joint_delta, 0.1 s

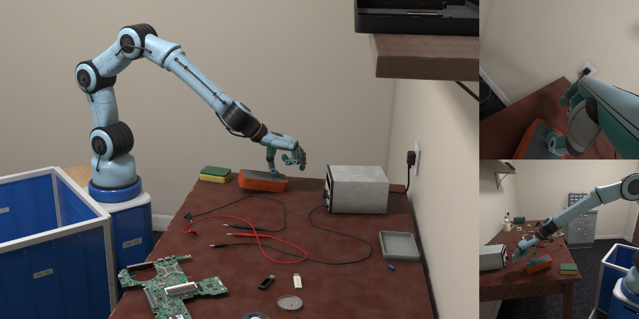R joints 65 -12 58 77 68 29 -92, 633 -563 62, 20 -14 -97, 86 -44 24, 42, tips 17 15 143, 18 98 144, 8 52 88, -12 47 79, -25 46 71. Camera -494 -1906 769, 53 77 -36, 82 -57 0

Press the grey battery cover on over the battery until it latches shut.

R500500516495518498482501t499499500m500500500r500500500l500500499
